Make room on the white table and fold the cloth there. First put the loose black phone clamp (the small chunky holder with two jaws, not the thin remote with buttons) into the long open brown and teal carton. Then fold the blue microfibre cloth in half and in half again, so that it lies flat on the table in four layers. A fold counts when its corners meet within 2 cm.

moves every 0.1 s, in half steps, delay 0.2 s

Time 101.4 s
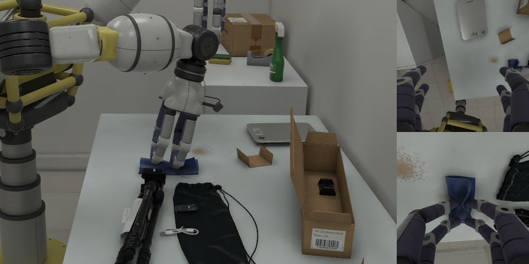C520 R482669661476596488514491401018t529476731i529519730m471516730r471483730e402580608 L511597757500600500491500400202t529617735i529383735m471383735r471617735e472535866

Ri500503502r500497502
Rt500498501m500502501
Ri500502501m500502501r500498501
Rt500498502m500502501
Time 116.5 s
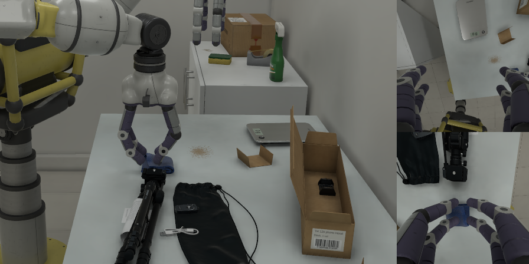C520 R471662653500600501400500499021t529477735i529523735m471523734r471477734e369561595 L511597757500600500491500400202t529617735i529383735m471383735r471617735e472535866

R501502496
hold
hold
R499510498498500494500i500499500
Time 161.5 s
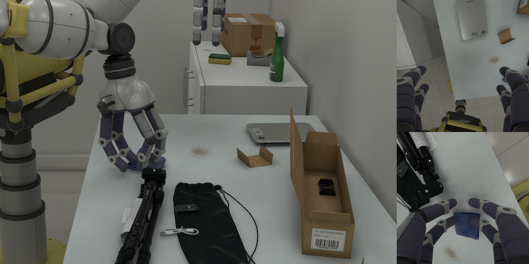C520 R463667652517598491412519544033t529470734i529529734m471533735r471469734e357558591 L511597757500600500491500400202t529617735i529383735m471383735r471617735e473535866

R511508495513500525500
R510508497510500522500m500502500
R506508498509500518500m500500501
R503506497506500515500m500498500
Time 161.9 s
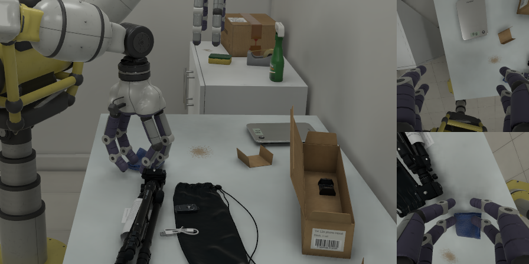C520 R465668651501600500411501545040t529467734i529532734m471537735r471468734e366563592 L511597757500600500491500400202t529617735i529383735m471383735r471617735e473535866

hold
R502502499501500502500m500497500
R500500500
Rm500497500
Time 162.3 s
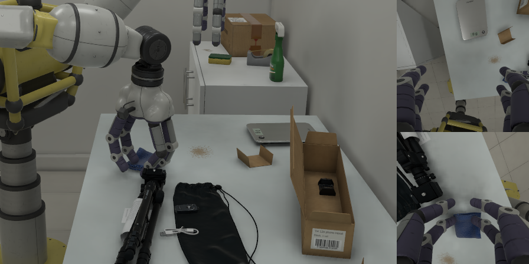C520 R465669651492600504411491545040t529467734i529533734m471536735r471467734e369565593 L511597757500600500491500400202t529617735i529383735m471383735r471617735e473535866

hold
hold
R496498501496500495500t500503499i500496499m500494498r500505499
R493496504495500489500t500503500i500497500m500496499r500503500
R491494507494500487500t500505499i500493498m500492498r500507498
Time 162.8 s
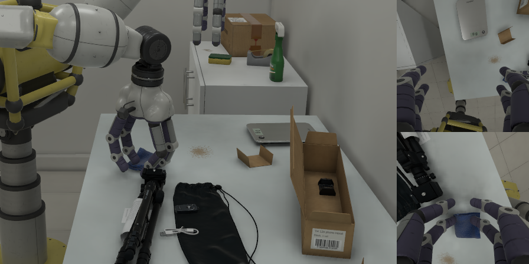C520 R465669651492600504411491545040t529467734i529533734m471533735r471467734e369564592 L511597757500600500491500400202t529617735i529383735m471383735r471617735e473535866

R493496504495500489500t500503501i500498501m500498501r500502501
Rt500504499i500494499m500494499r500506499
R496500501t500502500i500499501m500499501r500501501
R498500501501500504500t500504499i500496499m500495499r500505499
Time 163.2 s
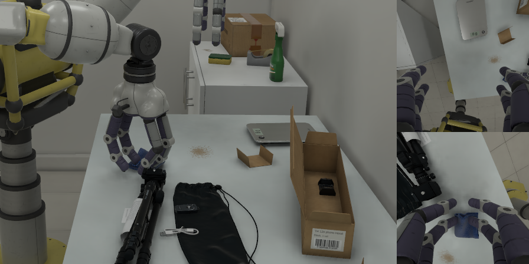C520 R464668652501600500411500545030t529472734i529527734m471527734r471472734e364562591 L511597757500600500491500400202t529617735i529383735m471383735r471617735e473535866

R498502501502500506500t500498501i500502501m500502501r500499501
Rt500502500i500495499m500496499r500505499
Rt500499501i500502501m500503501r500498501
hold
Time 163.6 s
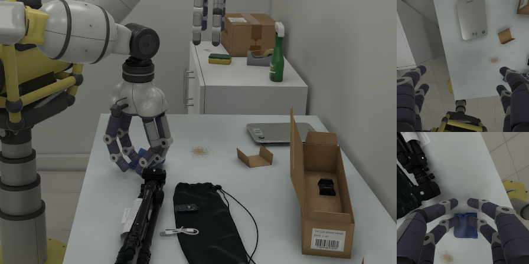C520 R463668652499600500411499545025t529475734i529525734m471524734r471476734e365563592 L511597757500600500491500400202t529617735i529383735m471383735r471617735e473535866

hold
Rt500499500m500503501r500498500
hold
R500500500502500501500m500502501
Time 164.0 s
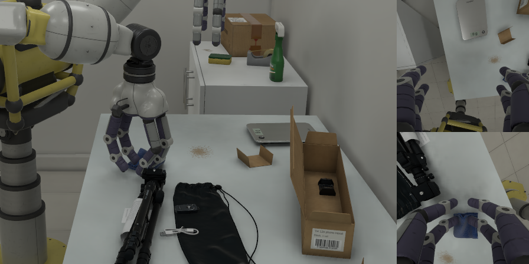C520 R463668652498600501411498545027t529474735i529526734m471527734r471474734e365563592 L511597757500600500491500400202t529617735i529383735m471383735r471617735e473535866

R500500500503500503500
R502500499504500507500t500498500i500502500m500503501r500498500
R500500500
R496500501501500504500t500497500i500503500m500504500r500497500
R495500504
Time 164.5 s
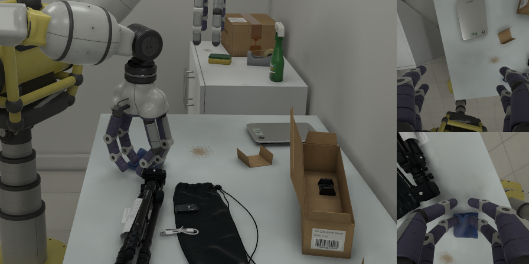C520 R463668652495600503411494545030t529472734i529527734m471529735r471473734e367564592 L511597757500600500491500400202t529617735i529383735m471383735r471617735e473535866

R495500504t500497500i500503500m500505499r500497500
R495502504498500499500
R494502502497500497500i500502500
Rr500499500e492492502
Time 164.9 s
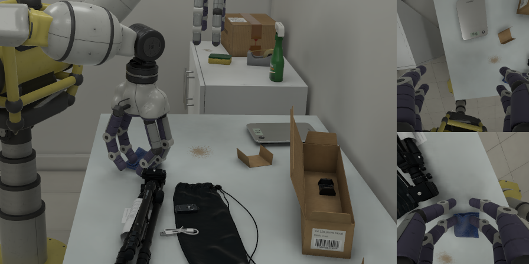C520 R462668653494600503411493545035t529470735i529530734m471532735r471470734e367564592 L511597757500600500491500400202t529617735i529383735m471383735r471617735e473535866

hold
hold
Rm500499501
Rt500501500i500499500m500497500r500501500
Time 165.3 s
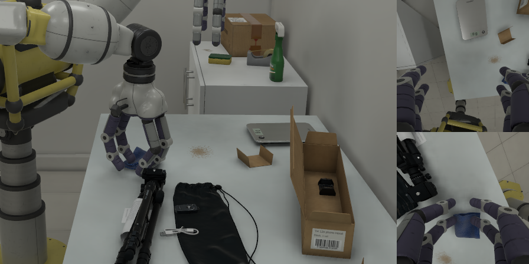C520 R462668653496600502411495545038t529468735i529532735m471534734r471468734e366563592 L511597757500600500491500400202t529617735i529383735m471383735r471617735e473535866

R499500502499500498500t500503499i500495499m500496499r500504499
R495500504t500503500i500497500m500496500r500503500
R493500504499500496500t500504499i500494498m500494498r500506498
R493500504t500502501i500499501m500497501r500502501
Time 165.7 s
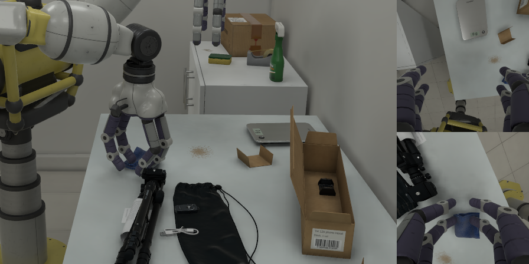C520 R461668653497600502411496545033t529471734i529529734m471531734r471471734e365562592 L511597757500600500491500400202t529617735i529383735m471383735r471617735e473535866

R495500504t500502499i500496499m500496499r500504499
R494500502t500507498i500489497m500490497r500510497
R496500501t500500501i500501500m500500501r500499500
Ri500504502m500503502r500496502
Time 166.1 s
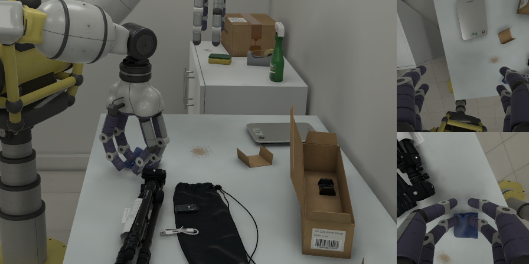C520 R460668654498600501411498545023t529475733i529523733m471524733r471476733e364562591 L511597757500600500491500400202t529617735i529383735m471383735r471617735e473535866

Rm500506503
Rt500499500
Ri500501500
hold
R502502499502500506500
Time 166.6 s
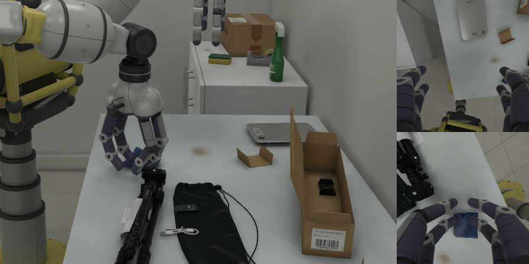C520 R460668654498600501411497545028t529473735i529527735m471527735r471473735e363562591 L511597757500600500491500400202t529617735i529383735m471383735r471617735e473535866

R502504499506500513500
R507502496511500524500m500501500
R509500493515500531500
R511496495518500534500
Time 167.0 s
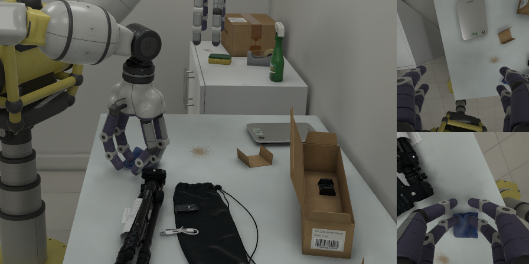C520 R460668654489599505411488545029t529473735i529527735m471528735r471473735e368564592 L511597757500600500491500400202t529617735i529383735m471383735r471617735e473535866

R510498497515500531500m500500499e562526520
R506498498510500520500m500499499e540512518
R502500499502500508500
R500500500
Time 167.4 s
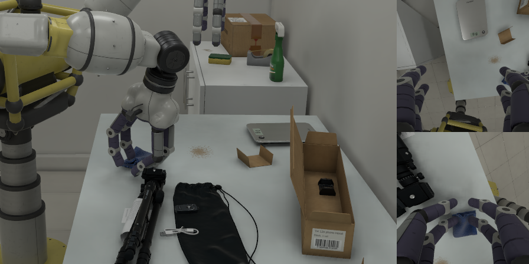C520 R461667653469594516416465542029t529473735i529527735m471528734r471473735e379570595 L511597757500600500491500400202t529617735i529383735m471383735r471617735e473535866

hold
hold
R498504501496500495500
R495506504495500489500
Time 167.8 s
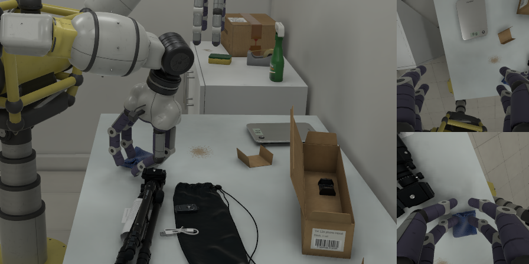C520 R461667653469594516416465542029t529473735i529527735m471528734r471473735e379569596 L511597757500600500491500400202t529617735i529383735m471383735r471617735e473535866

R493506504491500482500
R493504504490500478500t500498500i500502500m500502500r500498500
R493502504491500482500
R492500502495500489500t500496500i500503500m500503500r500495500
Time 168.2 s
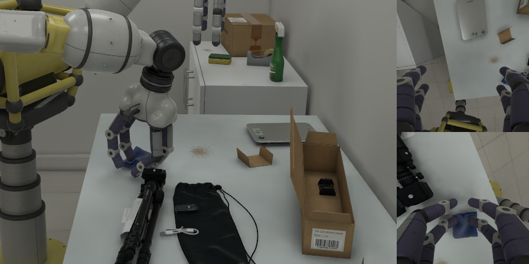C520 R460669654479597510413477544029t529473735i529528735m471528734r471473735e374566594 L511597757500600500491500400202t529617735i529383735m471383735r471617735e473535866

R494500502498500494500
R494502502499500496500t500497500i500504500m500504501r500495500
R494500502499500496500t500498500i500503500m500504501r500498500
R495498504499500496500
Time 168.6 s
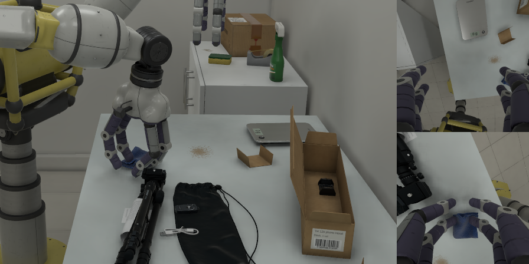C520 R459669654486599507412484544037t529469735i529531735m471530734r471468735e369565593 L511597757500600500491500400202t529617735i529383735m471383735r471617735e473535866

Rm500503500
hold
hold
R498494501496500495500
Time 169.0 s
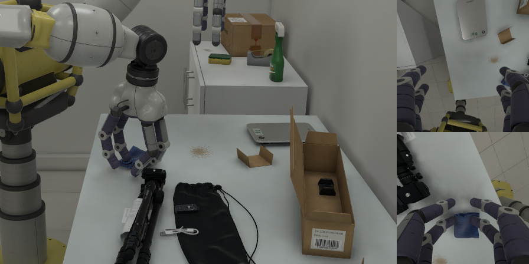C520 R459669654488599506412486545040t529467735i529533735m471534735r471467735e368564592 L511597757500600500491500400202t529617735i529383735m471383735r471617735e473535866

R497486503492500488500t500501500i500499500m500500499r500501500
R490478507490500478500t500504499i500495499m500495499r500505499
R480478512486500473500t500504500i500496500m500495500r500504500
R475482513486500471500e437464497
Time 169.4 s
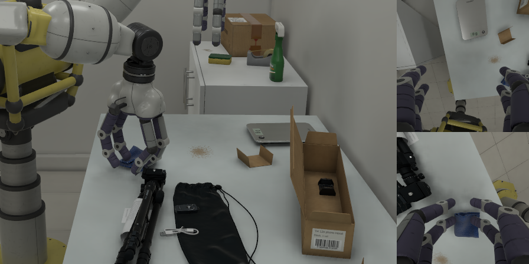C520 R458667655495600502411495545037t529469735i529531734m471533734r471468734e364561592 L511597757500600500491500400202t529617735i529383735m471383735r471617735e473535866

R475486515486500473500t500502499i500497499m500498499r500503499
R480490512490500478500t500507498i500489497m500491497r500511497
R485496506493500483500t500502499i500497499m500498499r500503499
R493498504497500490500t500504499i500494499m500494499r500505499
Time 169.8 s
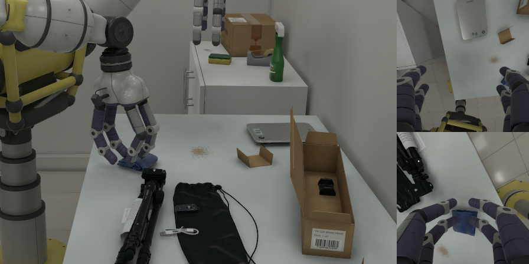C520 R455664657515598492412517545026t529474733i529525733m471527733r471474733e352555592 L511597757500600500491500400202t529617735i529383735m471383735r471617735e473535866

Rt500497501i500505502m500503502r500495502
hold
hold
R505510496502500506500t500499501
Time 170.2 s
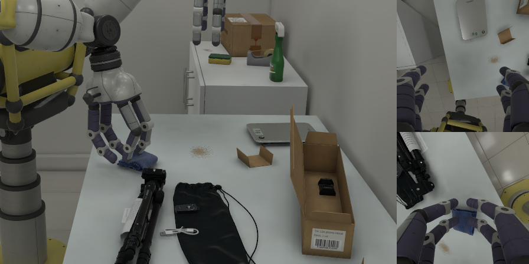C520 R454663658520598490413522544026t529474734i529525734m471526734r471474734e350554591 L511597757500600500491500400202t529617735i529383735m471383735r471617735e473535866

R509518495502500508500
R510522497505500509500
R504518499505500509500
R503512497508500514500t500504499i500495499m500496499r500505499
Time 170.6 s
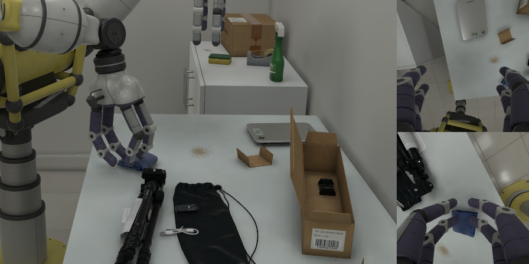C520 R455666657515599492412517545029t529473735i529527734m471527734r471473734e353556591 L511597757500600500491500400202t529617735i529383735m471383735r471617735e473535866

R503510497513500523500t500504500i500496500m500496500r500504500
R507510496514500527500t500506498i500492497m500493498r500508497
R507508496514500527500t500501501i500499501m500499501r500501501e546518508
R505506496511500524500t500504498i500494498m500495498r500506498
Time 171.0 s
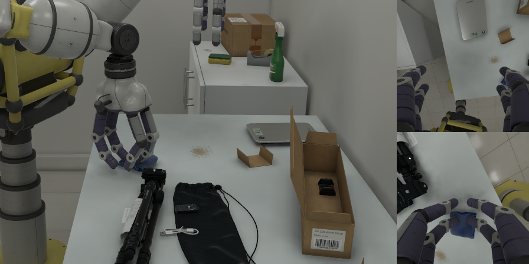C520 R455668657501600500411501545020t529477734i529522734m471523734r471477734e360560591 L511597757500600500491500400202t529617735i529383735m471383735r471617735e473535866

R504506499507500519500t500498501i500503501m500502501r500497501
Rt500499501m500501501r500498501
R500502500501500504500i500504502m500502502r500496502
Rm500501501
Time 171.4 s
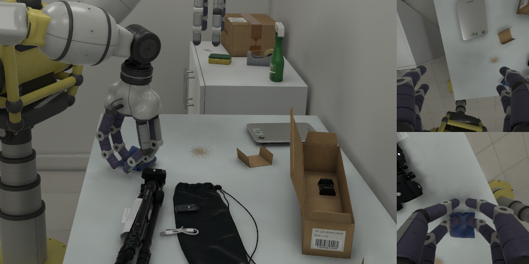C520 R455669657487599507412486545019t529477734i529522734m471523734r471479733e366563592 L511597757500600500491500400202t529617735i529383735m471383735r471617735e473535866

Rm500501501r500496502
R500504500498500499500t500498500i500501500m500502501r500495502
R498498501495500491500
R497490503491500484500t500496500i500503500m500505500r500491502
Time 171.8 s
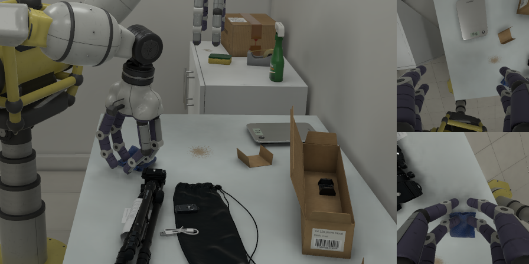C520 R455669657487599507412485545021t529477735i529524735m471524735r471478734e366563592 L511597757500600500491500400202t529617735i529383735m471383735r471617735e473535866

R493482504487500477500i500503500r500491502
R494478508484500473500t500496500i500505500m500507500r500490502
R496482507487500475500m500504500r500495501
R498486507490500480500m500501500r500500499e468476505
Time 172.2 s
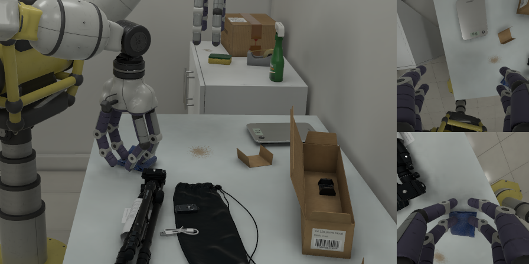C520 R455666657500600500411499545028t529473735i529527735m471528735r471470736e361560592 L511597757500600500491500400202t529617735i529383735m471383735r471617735e473535866

R499494502495500489500m500499499r500503498
hold
hold
R502500499502500499500
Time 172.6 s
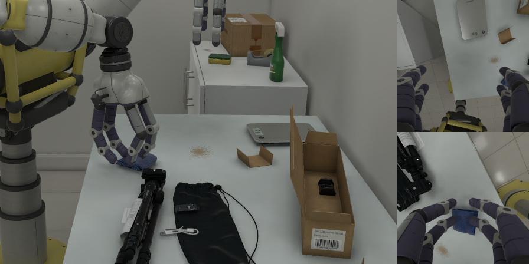C520 R455664658512599493412514545034t529471735i529530735m471530734r471470735e354555592 L511597757500600500491500400202t529617735i529383735m471383735r471617735e473535866

hold
hold
R503508497504500507500t500496500i500503500m500503500r500497500
R507516494506500513500
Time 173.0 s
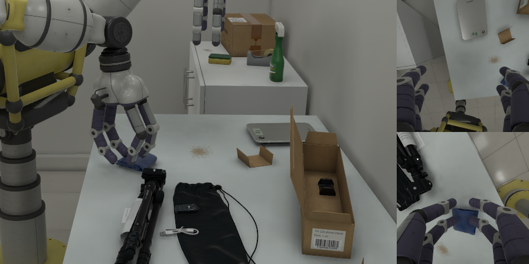C520 R455664658513599494412514545034t529471735i529530735m471530734r471470734e354555592 L511597757500600500491500400202t529617735i529383735m471383735r471617735e473535866

R509522493505500511500
R505520496502500506500
R500514500501500504500
R500510500501500504500t500502499i500498499r500501500
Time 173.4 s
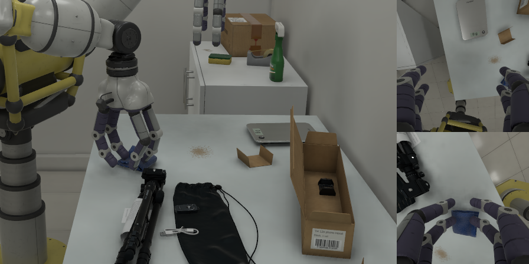C520 R456668657506600497411506545040t529467735i529532735m471533734r471467734e358558592 L511597757500600500491500400202t529617735i529383735m471383735r471617735e473535866

R498506501t500505499i500494498m500496499r500505499
R496502501t500504500i500497500m500497501r500504500
R494500502499500498500t500505498i500493498m500493498r500507498
R496500501t500502501i500498501m500498501r500503501
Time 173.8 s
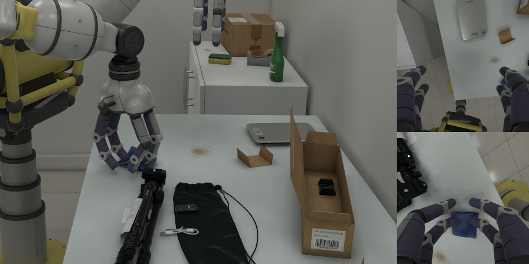C520 R456669657504600498411504545032t529471734i529529734m471530734r471470734e359559592 L511597757500600500491500400202t529617735i529383735m471383735r471617735e473535866

R495500504499500496500t500503499i500496499m500496499r500504499
R495500504t500508498i500490497m500489497r500511497
R497502503498500499500t500502500i500498500m500499500r500503499
R500502500t500504499i500494499m500495499r500507498
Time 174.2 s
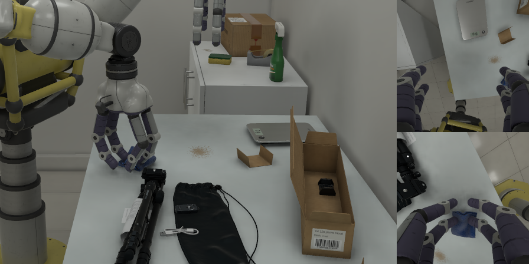C520 R455668658506600498411506545022t529476733i529523733m471524733r471476733e358559591 L511597757500600500491500400202t529617735i529383735m471383735r471617735e473535866

Rt500495502i500507503m500506503r500493503
Ri500506502m500507503r500493503
Rm500507503r500492503
R500504500504500507500m500506502r500498500
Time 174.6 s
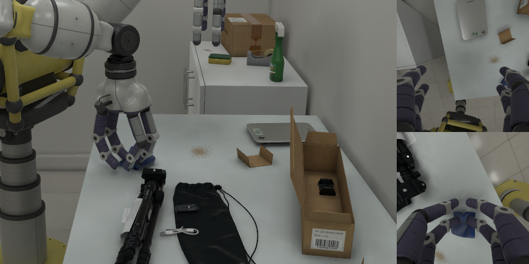C520 R455669658506600497411506545022t529476734i529523734m471524733r471476734e358558591 L511597757500600500491500400202t529617735i529383735m471383735r471617735e473535866

R500504500506500513500t500498500i500502500m500506502r500499499
R500504500508500514500i500502500m500506501r500500499e522506506
R496502501505500511500t500497500i500503500m500507501r500498500
R494502502502500508500
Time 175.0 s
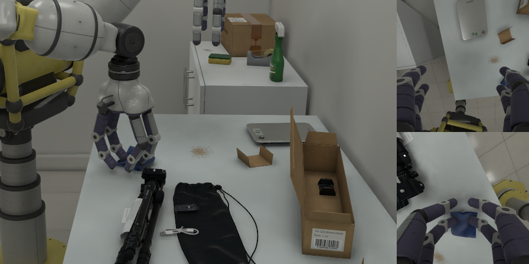C520 R455669658499600501411499545030t529472735i529527735m471529735r471472734e361560592 L511597757500600500491500400202t529617735i529383735m471383735r471617735e473535866

R493504504t500497500i500503500m500506500r500496500
R495502504m500504500
R495500504500500500500t500497500i500504500m500505500r500495500
R494500502
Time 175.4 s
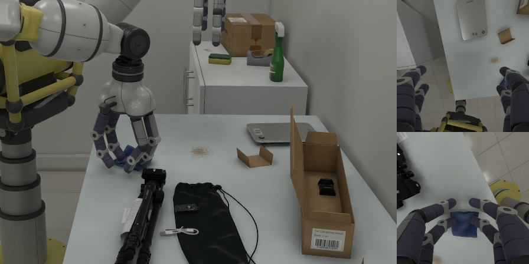C520 R453669659496600502411495545036t529469735i529530735m471533735r471469734e362560592 L511597757500600500491500400202t529617735i529383735m471383735r471617735e473535866

Ri500502500r500498500
Rr500501500
R498500501501500502500m500501500r500501500
Rm500500501
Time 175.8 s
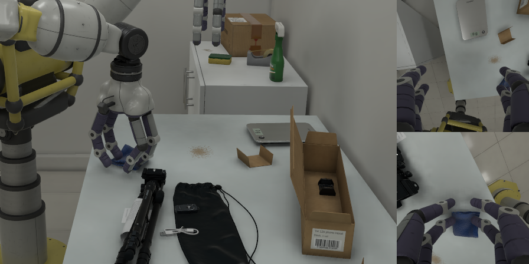C520 R452669659496600502411495545041t529467735i529533735m471536735r471466735e361560592 L511597757500600500491500400202t529617735i529383735m471383735r471617735e473535866

Rm500499500
hold
R500494500499500496500m500499500
R498488501496500495500t500502500i500497500m500496500r500503500
R494480502496500495500t500504499i500494499m500494499r500505499
